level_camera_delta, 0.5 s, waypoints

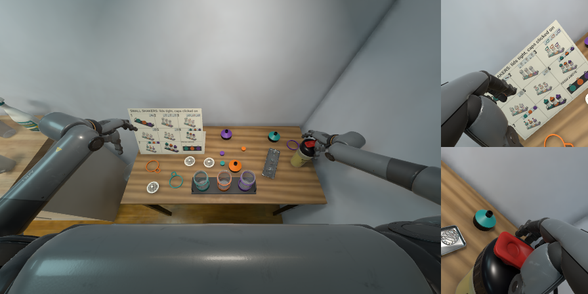R 486 676 423, 1 100 0, -9 0 100, 96, tips 18 -24 117, 30 115 118, 6 116 119, -19 115 116. L -390 501 350, 0 100 -1, -9 -1 -100, 96, tips 17 13 122, 29 -106 123, 6 -107 125, -18 -107 121. Base. Head 0 58. Camera 1656, 0 85 53, 100 0 0

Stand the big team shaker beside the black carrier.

R495496496500500500499t499496498i500500500m500500500r500501500 Lt500500500i500500500m500500500 B500500500
